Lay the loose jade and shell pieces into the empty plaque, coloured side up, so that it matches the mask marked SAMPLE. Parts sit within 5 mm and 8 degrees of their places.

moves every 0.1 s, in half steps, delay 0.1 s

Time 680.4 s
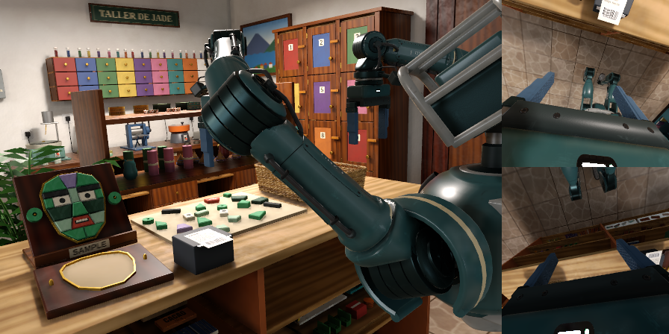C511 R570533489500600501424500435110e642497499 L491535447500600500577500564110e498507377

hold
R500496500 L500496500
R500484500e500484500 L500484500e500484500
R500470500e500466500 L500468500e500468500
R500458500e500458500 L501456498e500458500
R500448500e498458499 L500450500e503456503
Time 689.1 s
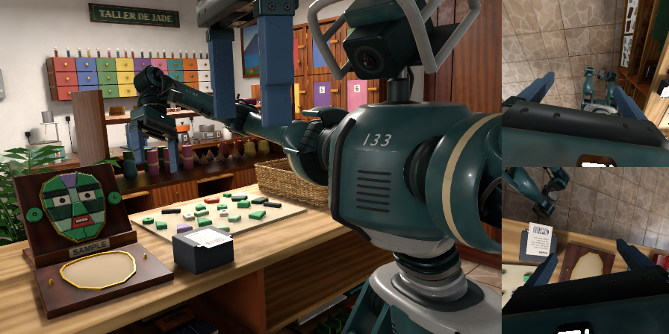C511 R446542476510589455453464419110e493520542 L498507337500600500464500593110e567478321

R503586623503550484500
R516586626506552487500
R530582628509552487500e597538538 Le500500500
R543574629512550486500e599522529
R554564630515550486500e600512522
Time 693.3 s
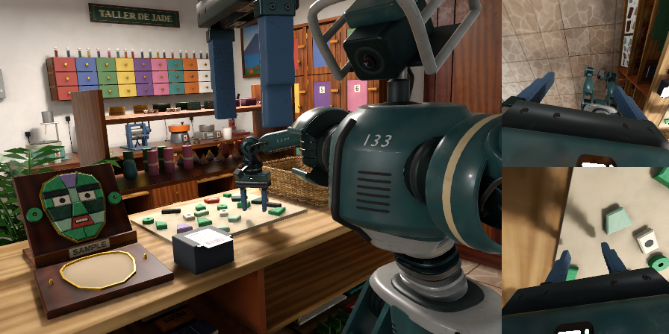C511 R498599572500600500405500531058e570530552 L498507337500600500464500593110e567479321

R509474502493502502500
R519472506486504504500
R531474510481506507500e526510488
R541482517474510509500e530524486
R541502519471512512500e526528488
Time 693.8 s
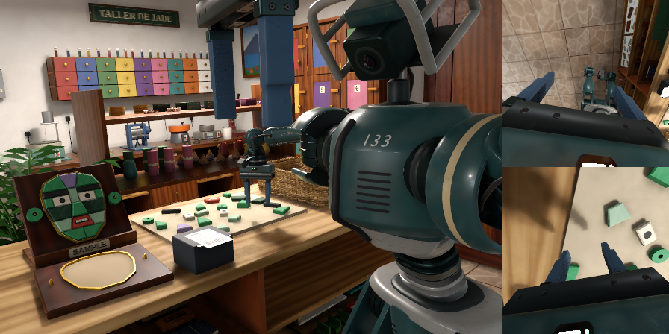C511 R501593573498600493406500533058e574530551 L498507337500600500464500593110e567479321

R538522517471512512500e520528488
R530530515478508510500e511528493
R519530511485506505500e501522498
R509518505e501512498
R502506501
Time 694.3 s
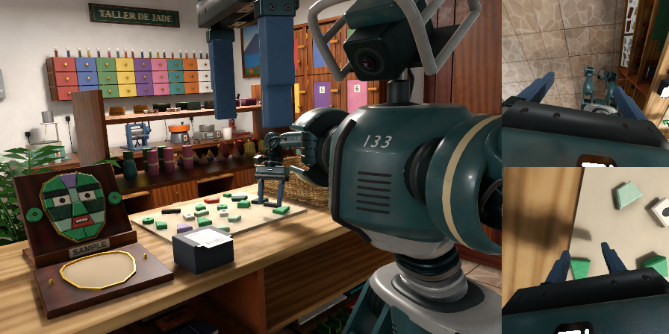C511 R511597578486594469409500543058e578538548 L498507337500600500464500593110e567479321

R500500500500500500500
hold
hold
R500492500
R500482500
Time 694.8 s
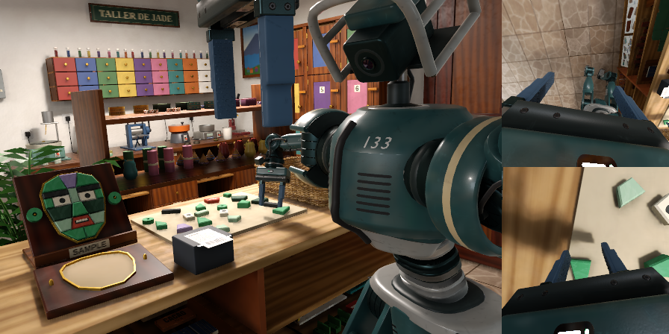C511 R512598578485594468410500543058e578538548 L498507337500600500464500593110e567479321

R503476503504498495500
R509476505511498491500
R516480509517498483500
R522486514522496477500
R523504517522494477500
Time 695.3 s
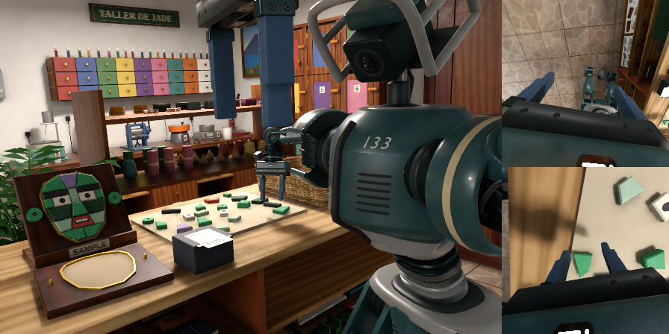C511 R513593579491596473409503542058e579532548 L498507337500600500464500593110e567479321

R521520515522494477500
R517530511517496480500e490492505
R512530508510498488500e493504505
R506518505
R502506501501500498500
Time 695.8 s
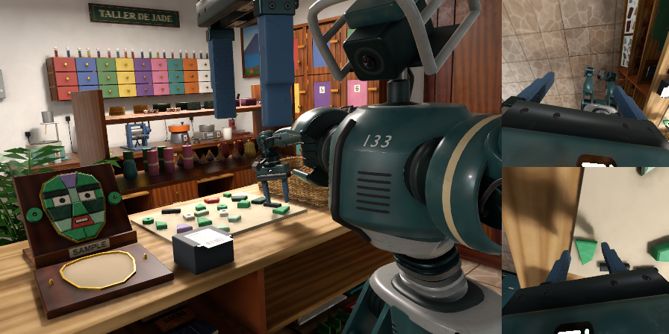C511 R519597582512599492409514540058e576528549 L498506337500600500464500593110e567479321

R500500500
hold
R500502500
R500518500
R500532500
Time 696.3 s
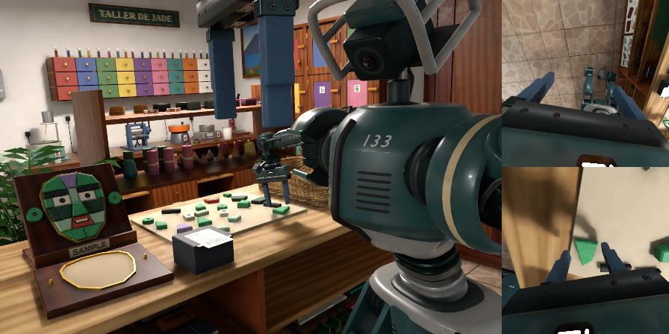C511 R519599583512599493409514540058e576528549 L498507337500600500464500593110e567479321

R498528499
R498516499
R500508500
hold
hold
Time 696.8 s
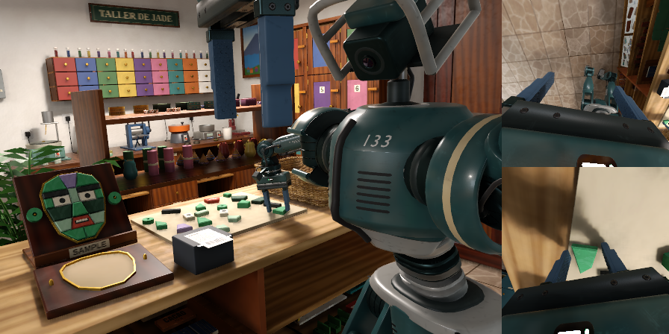C511 R519604583512599493409514540058e575530550 L498507337500600500464500593110e567479321

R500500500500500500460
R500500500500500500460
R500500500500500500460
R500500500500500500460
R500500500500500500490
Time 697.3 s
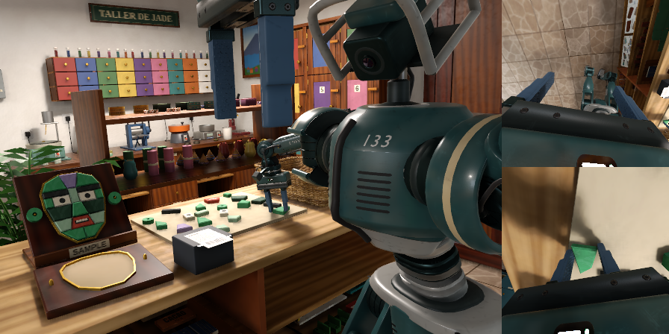C511 R519604583512599493409514540044e575530550 L498507337500600500464500593110e567479321

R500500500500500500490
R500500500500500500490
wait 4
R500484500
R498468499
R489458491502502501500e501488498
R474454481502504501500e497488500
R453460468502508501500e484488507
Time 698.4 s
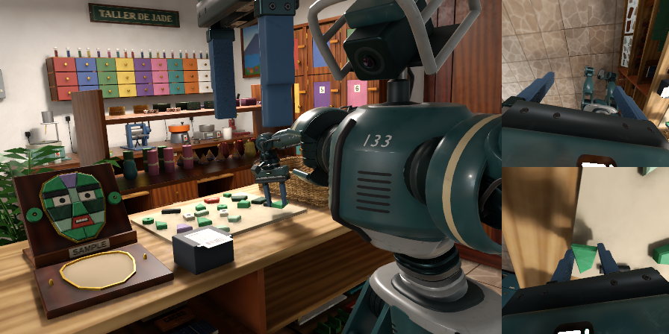C511 R517597581512599494410513541044e576527550 L498507337500600500464500593110e567479321

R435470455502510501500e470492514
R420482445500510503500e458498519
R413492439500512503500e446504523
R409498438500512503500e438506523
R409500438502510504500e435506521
